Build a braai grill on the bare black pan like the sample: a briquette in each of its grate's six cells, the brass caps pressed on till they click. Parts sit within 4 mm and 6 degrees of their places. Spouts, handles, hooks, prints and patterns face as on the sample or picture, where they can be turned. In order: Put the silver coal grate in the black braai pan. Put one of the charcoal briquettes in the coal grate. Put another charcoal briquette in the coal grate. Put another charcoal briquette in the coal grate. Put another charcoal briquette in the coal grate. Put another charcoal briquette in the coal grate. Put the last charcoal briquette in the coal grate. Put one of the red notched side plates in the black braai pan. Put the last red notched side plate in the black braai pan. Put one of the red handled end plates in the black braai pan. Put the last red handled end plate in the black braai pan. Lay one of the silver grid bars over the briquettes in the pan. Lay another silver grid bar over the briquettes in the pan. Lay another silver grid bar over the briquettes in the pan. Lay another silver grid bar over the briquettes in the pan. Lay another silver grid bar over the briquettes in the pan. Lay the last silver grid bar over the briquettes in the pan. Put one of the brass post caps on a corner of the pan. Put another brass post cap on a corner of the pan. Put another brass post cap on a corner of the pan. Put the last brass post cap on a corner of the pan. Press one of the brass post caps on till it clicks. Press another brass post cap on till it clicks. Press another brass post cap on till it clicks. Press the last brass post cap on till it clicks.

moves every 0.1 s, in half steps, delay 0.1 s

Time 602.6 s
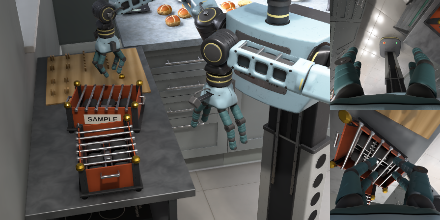C531 R441691648500600499583501556033t519475631i519525631m481525631r481475632e509623679 L524661497500600500435500576112t519566631i519434631m481434631r481566631e591619462

R514530637e537502510
R513542635e524508508
R513550630e514512506
R514560628
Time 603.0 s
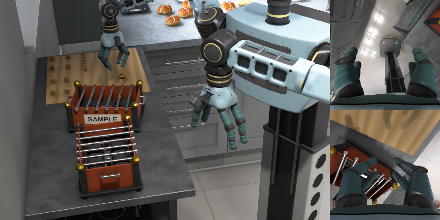C531 R443698674500600499583501556033t519475631i519525631m481525631r481475632e517623681 L524661497500600500435500576112t519566631i519434631m481434631r481566631e591619462

R512564624503498501500
R513568622
R512568620
R511566613
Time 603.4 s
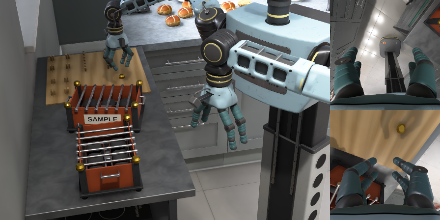C531 R445709694500600499583501556033t519475631i519525631m481525631r481475632e516627681 L524661497500600500435500576112t519566631i519434631m481434631r481566631e591619462

R509560601
R506552573
R505542545
R504526521
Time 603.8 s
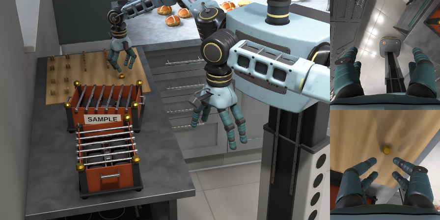C531 R446718708500600499582501557033t519475631i519525631m481525631r481475632e512632681 L524661497500600500435500576112t519566631i519434631m481434631r481566631e591619462

hold
hold
hold
hold
hold
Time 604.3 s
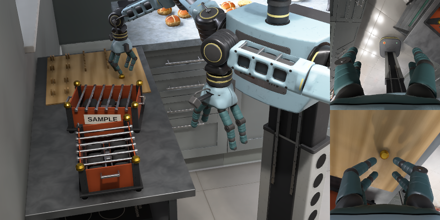C531 R446720709500600500582500557033t519475631i519525631m481525631r481475632e510634681 L524661497500600500435500576112t519566631i519434631m481434631r481566631e592619462

R501498497
R502498495
hold
hold
hold
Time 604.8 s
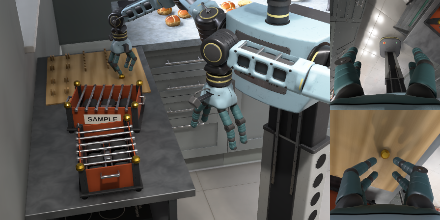C531 R446720709500600500582500557033t519475631i519525631m481525631r481475632e510634681 L524661497500600500435500576112t519566631i519434631m481434631r481566631e591619462

hold
R502512499
R502524499
R502536499e487520497
R504540500e486524498
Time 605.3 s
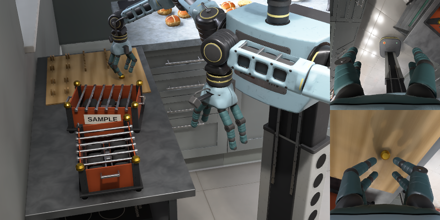C531 R446724709500600500582500557033t519475631i519525631m481525631r481475632e509635681 L524661497500600500435500576112t519566631i519434631m481434631r481566631e591619462

R503538501
R503532501
R502518499
hold
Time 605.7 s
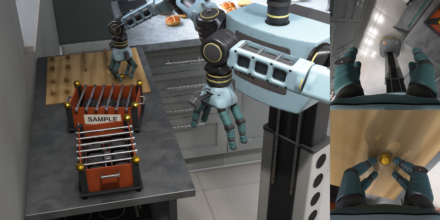C531 R445729709500600500582500557033t519475631i519525631m481525631r481475632e507638680 L524661497500600500435500576112t519566631i519434631m481434631r481566631e591620462

R504502498
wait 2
Rt500506500i500495500m500495500r500506500
hold
Rt500506500i500495500m500495500
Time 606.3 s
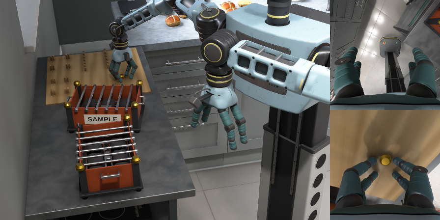C531 R445730709499600500583501556029t519478631i519523631m481523631r481476632e507638680 L524661497500600500435500576112t519566631i519434631m481434631r481566631e591620462

Rt500506500i500495500m500495500r500506500
Rt500506500i500495500m500495500r500506500
Rt500501500i500500499m500495500r500506500
Rt500500499i500500499m500495500r500506499
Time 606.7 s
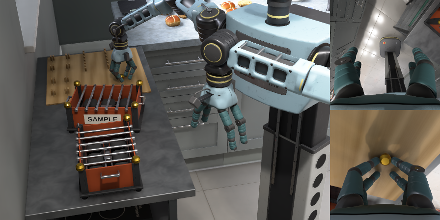C531 R445729708499600500582501557021t519482632i519520632m481517631r481483632e507638680 L524661497500600500435500576112t519566631i519434631m481434631r481566631e591620462

Rm500495500r500506499
Rm500495500r500506500
Rm500495500
Ri500500501m500495500r500504500
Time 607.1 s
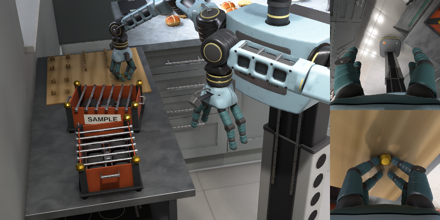C531 R446730709500600500582500557023t519481631i519521631m481512631r481489631e507638680 L524661497500600500435500576112t519566631i519434631m481434631r481566631e591620462

Rm500495500r500505500
Rm500495500r500505500
Ri500498500m500499500r500501500
Rt500504499i500493498m500495498r500504498
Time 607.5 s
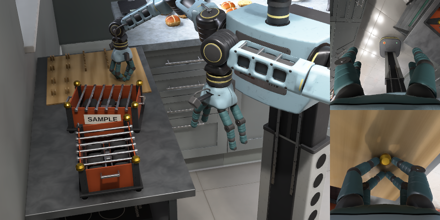C531 R446730709500600500583500557023t519482631i519521632m481507631r481493631e507638680 L524661497500600500435500576112t519566631i519434631m481434631r481566631e591620462

Rt500506498i500490497m500493496r500507496
R502498499
R502482495t500506498m500493497r500507497
R501464488t500504499i500492498m500495498r500505498
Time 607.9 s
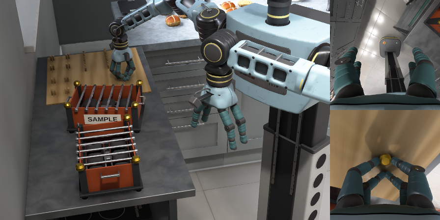C531 R446730709500600500583500556020t519483631i519520631m481506630r481494630e507638680 L524661497500600500435500576112t519566631i519434631m481434631r481566631e591620462

R497446463500498500500t500503500i500495499m500497499r500503499
R492438437500494500500
R487432408500490500500t500503499
R485428391500490500500e521466502
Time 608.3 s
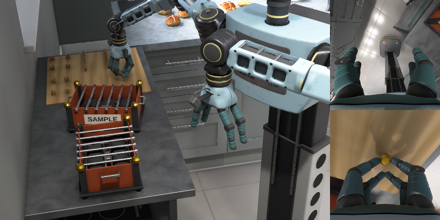C531 R444721702500600500581500558021t519483631i519520631m481507631r481494631e511632681 L524661497500600500435500576112t519566631i519434631m481434631r481566631e591620462

R483426383500490500500t500504498i500493498m500495498r500504498e519474502
R481424379498490501500r500505498
R481424379497488499500t500505498i500491497m500494497r500506497
R481424379497488499500t500505499i500490497m500493497r500507497
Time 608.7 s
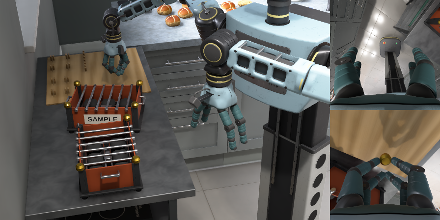C531 R441709683499600501578500563020t519483630i519520631m481506631r481494630e513627681 L524661497500600500435500576112t519566631i519434631m481434631r481566631e591619462

R482424377497488499500
R482426377500488500500i500491497
R480432373500488500500
R481440370498488501500e452514486
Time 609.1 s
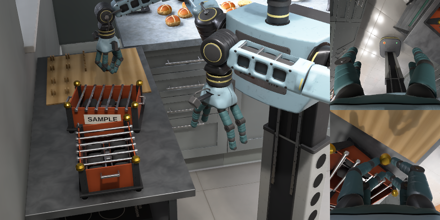C531 R438698665500600501574500568020t519483631i519519631m481506630r481494630e511626680 L524661497500600500435500576112t519566631i519434631m481434631r481566631e591619462

R479454367497488499500e442524483
R480466364497488499500
R478480361498488501500
R479494358498488501500
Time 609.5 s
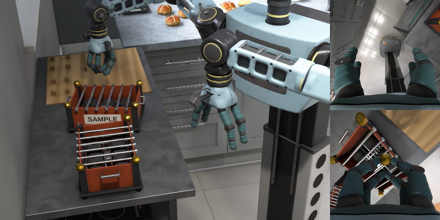C531 R434690643500600500569500573020t519483631i519519631m481506630r481494630e502628677 L524661497500600500435500576112t519566631i519434631m481434631r481566631e591619462

R479506358498488501500
R480516360498490501500
R480522360498490501500
R479524362498490501500
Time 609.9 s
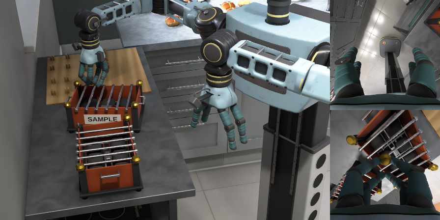C531 R430690620500600500564500577020t519483631i519519631m481506630r481494630e488635669 L524661497500600500435500576112t519566631i519434631m481434631r481566631e591619462

R480524360498488501500
R479524362500488500500
R481522370500490500500
R485522387499490503500
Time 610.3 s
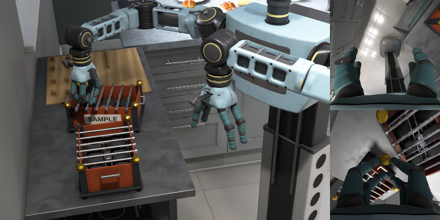C531 R426695594501600500558499581020t519483631i519519631m481506630r481494630e472647651 L524661497500600500435500576112t519566631i519434631m481434631r481566631e591619462

R491526417
R495528451499496503500
R500520478
Ri500493498m500495498r500505498
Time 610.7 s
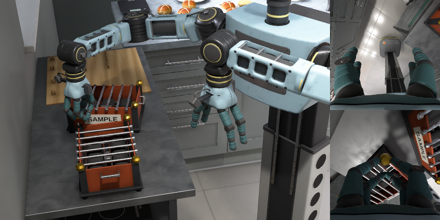C531 R424700580501600500555499584020t519483631i519519631m481506630r481494630e468651642 L524661497500600500435500576112t519566631i519434631m481434631r481566631e592619462

R502502499t500504499i500496499m500497499r500503499
hold
Ri500495499
Rt500503499
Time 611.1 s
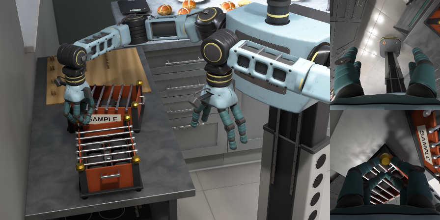C531 R423701580500600500555500584020t519483631i519520631m481507631r481494631e468651642 L524661497500600500435500576112t519566631i519434631m481434631r481566631e591619462

hold
hold
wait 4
R504502500
R506508499
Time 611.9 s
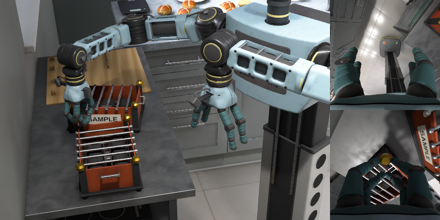C531 R423701580500600500555500584020t519483631i519520632m481507631r481494631e468651642 L524661497500600500435500576112t519566631i519434631m481434631r481566631e591619462

R506512499
R504512500
R504512500
R504512498
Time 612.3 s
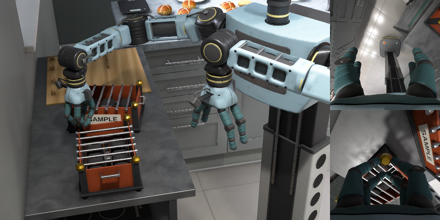C531 R424703580500600500555500584020t519483631i519520632m481507631r481494631e469652642 L524661497500600500435500576112t519566631i519434631m481434631r481566631e591619462

hold
hold
R503500501
hold
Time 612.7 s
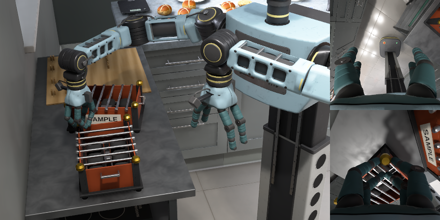C531 R424705580500600500555500584020t519483631i519520632m481507631r481494631e469652642 L524661497500600500435500576112t519566631i519434631m481434631r481566631e591619462

hold
hold
Rt500502499i500497499m500498499r500502499
Rt500501500i500501500m500501500r500501500
Rt500498500i500502500m500502500r500498500
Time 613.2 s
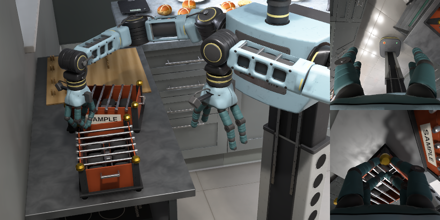C531 R424705580500600500555500584021t519483631i519520632m481507631r481493631e469652642 L524661497500600500435500576112t519566631i519434631m481434631r481566631e591619462

Rt500496500i500504500m500504500r500495500
Rt500490500i500509500m500515500r500484500
Rt500491500i500506500m500515500r500484500
Rt500496500i500501499m500513500
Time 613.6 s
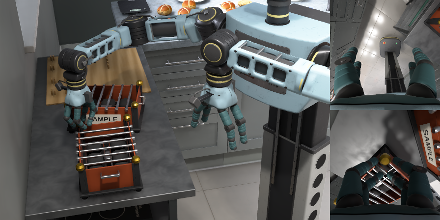C531 R424705580500600500555500584036t519474631i519527632m481518631r481482631e469652642 L524661497500600500435500576112t519566631i519434631m481434631r481566631e591619462

Rt500501500
R503492501r500497500
R503480501
R503470501i500499500
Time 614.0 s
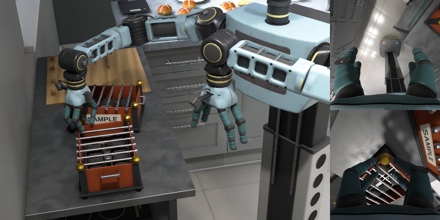C531 R424704580500600500555500584034t519475631i519525631m481524631r481476631e469652642 L524661497500600500435500576112t519566631i519434631m481434631r481566631e591619462

R504468500
R504474500
hold
R502492499
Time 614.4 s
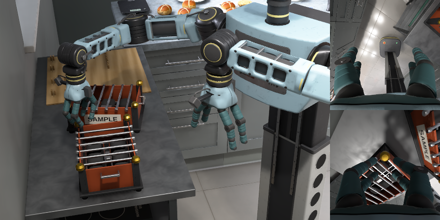C531 R424699580500600500555500584033t519475631i519525631m481524631r481476631e468651642 L524661497500600500435500576112t519566631i519434631m481434631r481566631e591619462

hold
hold
hold
R513486503t500505500i500496500m500495500r500505500
R527476504
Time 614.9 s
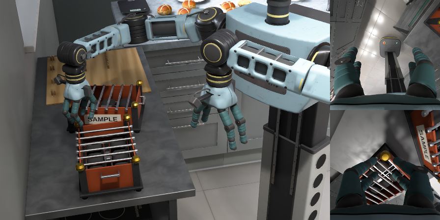C531 R424699580500600500555500584033t519475631i519525631m481524631r481476631e468651642 L524661497500600500435500576112t519566631i519434631m481434631r481566631e591619462

R556476509t500505500i500496500
R587486516t500505500i500496500m500495500r500505500
R615494522t500505500i500496500m500495500r500504500
R632498525t500505500i500496500r500504500
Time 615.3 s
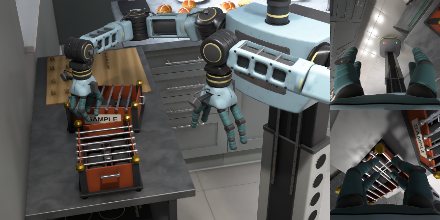C531 R433696581499600500555500584021t519482631i519520631m481519631r481482631e472648650 L524661497500600500435500576112t519566631i519434631m481434631r481566631e591619462

R639498526t500505500i500496500m500495500r500505500
R633500524t500505500i500496500m500495500
R611508520t500505500i500496500r500504500
R586518514t500505500i500496500m500495500r500505500
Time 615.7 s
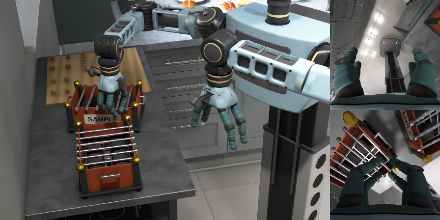C531 R452696585498600500555501584012t519487631i519516631m481514631r481486631e477644658 L525661497500600500435500576112t519566631i519434631m481434631r481566631e591619462

R552526509t500505500i500496500m500495500
R527528504t500505500i500496500m500495500r500505500
R511524503t500504500i500501500m500495500r500505500
R505522502m500495500r500505500
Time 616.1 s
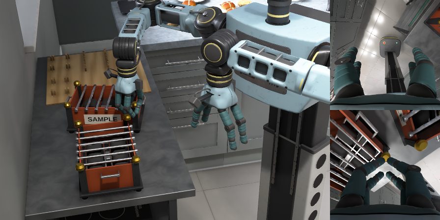C531 R463700587500600500555500584001t519494631i519511631m481508631r481491631e480642661 L524661497500600500435500576112t519566631i519434631m481434631r481566631e591619462

R504522500t500502499i500497499m500497499r500503499
R505528502t500509496i500484494m500486493r500514493
Rt500517490i500472485m500474483r500526483
R505524504t500520488i500468480m500469478r500531478
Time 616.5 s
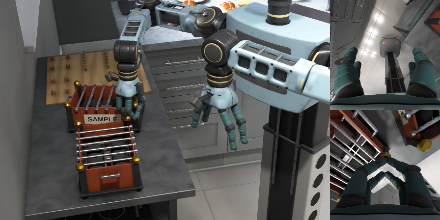C531 R463702586498600500555501584000t519498629i519510630m481505631r481494631e480642661 L525661497500600500435500576112t519566631i519434631m481434631r481566631e591619462

Rt500515492i500474486m500475484r500525484
Rt500511495i500480491m500481489r500519489
Rt500507498i500486495m500487493r500513494
Rt500503500i500492498m500493497r500507497
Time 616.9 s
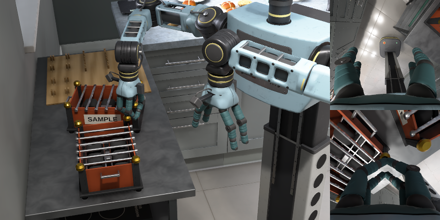C531 R463702587498600501555500584000t519499628i519509630m481505630r481494630e479643661 L525661497500600500435500576112t519566631i519434631m481434631r481566631e591619462

R502512504t500502500i500493498m500494497r500506497
R502494504
R496478502
R489462501i500491496m500492496r500508496
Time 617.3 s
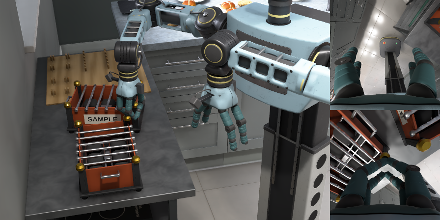C531 R463701587499600501555500584000t519498630i519510631m481506631r481494630e479643661 L524661497500600500435500576112t519566631i519434631m481434631r481566631e591619462

R466458495t500505498i500490496m500490496r500509496
R437470487i500489495m500489495r500511495
R405486481t500507497i500487495m500488494r500512494
R381494478i500486494m500487493r500513493e461526446
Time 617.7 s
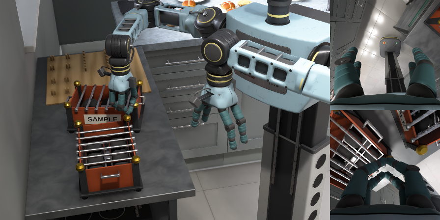C531 R456696586500600500555500584000t519498630i519510630m481505631r481494630e478643660 L525661497500600500435500576112t519566631i519434631m481434631r481566631e591619462

R369498477t500508496i500485493m500486492r500514493
R367498478t500509495i500484492m500485492r500515492
R384504480t500503499i500493497m500493497r500507497
R410512486t500500499i500497499m500498499r500502499
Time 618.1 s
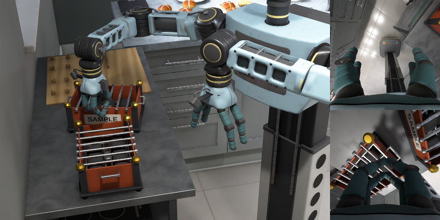C531 R434696582501600500555499584000t519498630i519509630m481505630r481494630e472647650 L524661497500600500435500576112t519566631i519434631m481434631r481566631e591619462

R441522490t500499500i500498499
R468526494
R487526497
R497522499
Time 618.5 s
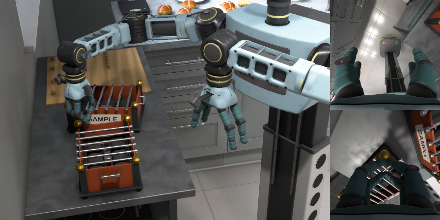C531 R424700580501600500555499584000t519496630i519510631m481506631r481493631e468651642 L524661497500600500435500576112t519566631i519434631m481434631r481566631e591619462

R503522501
R503524501t500502499
R503526501t500509496i500484492m500485492r500515492
R504524503t500516490i500473483m500474482r500526482
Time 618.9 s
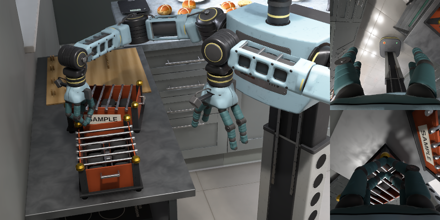C531 R424702580499600500555501584000t519497629i519510631m481506631r481493630e468651642 L525661497500600500435500576112t519566631i519434631m481434631r481566631e591619462

R504524503t500515492i500474485m500476484r500524484
Rt500510496i500480490m500482490r500518490
Rt500506498i500487494m500488494r500512494
Rt500502501i500493498m500494498r500506498
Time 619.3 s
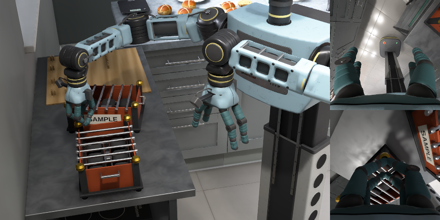C531 R424702580498600500555501584000t519499628i519509630m481505630r481494630e468651642 L525661497500600500435500576112t519566631i519434631m481434631r481566631e591619462

R501518502
R502504504
R504488503
R504470495t500502500i500490496m500491496r500509496
R505458484t500504498i500488495m500490495r500510495
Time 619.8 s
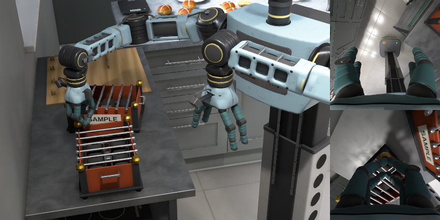C531 R424702580499600501555500584000t519499629i519511631m481506631r481494630e468651642 L525661497500600500435500576112t519566631i519434631m481434631r481566631e591620462

R513460455i500488495m500489495r500511495
R518476426t500506497i500486494m500488494r500512494
R523490396t500507496i500485493m500486493r500513493
R524496375i500484493m500485493r500515493
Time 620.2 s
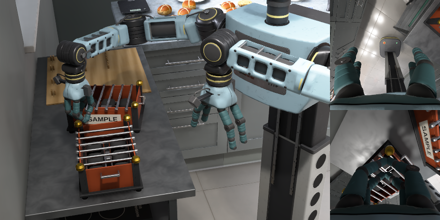C531 R425696574500600500555500584000t519498629i519510631m481505630r481494630e467651637 L525661497500600500435500576112t519566631i519434631m481434631r481566631e591619462

R526498366t500509496i500483492m500484492r500516492
R526498363t500509495i500482491m500483490r500517491
R529498364t500503499i500492496m500492496r500508496
R530498366t500499500i500498499m500498499r500502499
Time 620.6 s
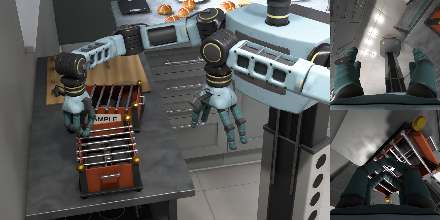C531 R428696553501600501555499584000t519498629i519509631m481505630r481494630e463653620 L524661497500600500435500576112t519566631i519434631m481434631r481566631e591619462

R528498371m500499499r500501499
R525500382t500499500
R520510407
R515520434
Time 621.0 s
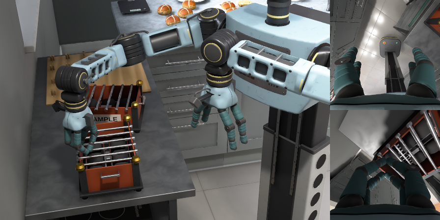C531 R433696529501600501555499584000t519496630i519510631m481506630r481493630e466651595 L525661497500600500435500576112t519566631i519434631m481434631r481566631e591619462

R509526464t500501500
R503526485
R501524497r500503499
R503522501
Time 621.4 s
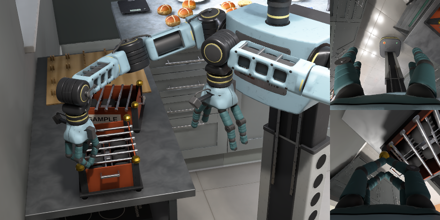C531 R434700522500600501555499584000t519496630i519510631m481506630r481493630e468652590 L525661497500600500435500576112t519566631i519434631m481434631r481566631e592619462

R503522501
R504526503t500505498i500491496m500491496r500508496
R502526504t500513493i500478488m500479487r500521488
Rt500519488i500468479m500469478r500530479
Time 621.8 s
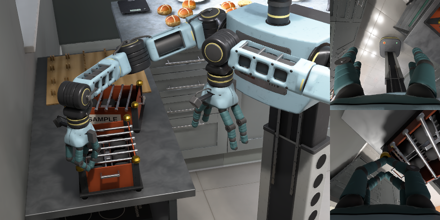C531 R434702521499600500555501584000t519497629i519510631m481506630r481494630e468653590 L525661497500600500435500576112t519566631i519434631m481434631r481566631e591619462

Rt500515491i500473484m500475484r500525484
Rt500511495i500480489m500481489r500519489
Rt500507498i500486494m500487493r500514493
Rt500503500i500491497m500492497r500508497
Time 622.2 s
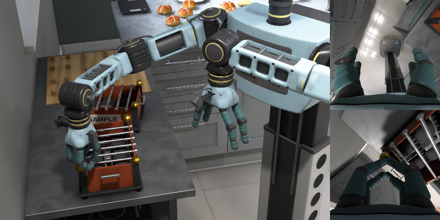C531 R434702522498600500555500584000t519499628i519509630m481505630r481494629e469653590 L525661497500600500435500576112t519566631i519434631m481434631r481566631e591619462

R502512504t500502501i500493498m500494498r500506498
R502494504
R505476504i500491497m500492497r500508497
R513462504t500503499i500489496m500491496r500509496
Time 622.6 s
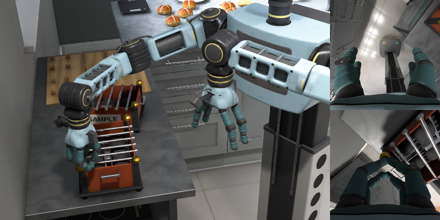C531 R434702522499600501555500584000t519499629i519511631m481506630r481494630e468653590 L525661497500600500435500576112t519566631i519434631m481434631r481566631e591620462

R539456509t500505498i500488495m500490495r500510495
R571468515t500506497i500488494m500489494r500511494
R582484519t500507497i500487494m500487494r500513494
R559496515t500507496i500485493m500486493r500514493
